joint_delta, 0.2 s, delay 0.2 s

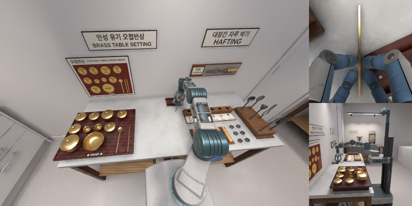R joints 40 -35 71 45 -1 64 -22, 716 -150 18, 0 1 -100, 95 31 1, 23, tips 0 -21 157, 19 0 155, 0 21 157, -21 0 157. Torso joints 589. Base. Camera 16 156 782, 69 -7 -72, -9 -100 0

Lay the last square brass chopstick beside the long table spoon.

R496505514496509492495477t500516492i478500490m500475486r525500486 T499 B500500500
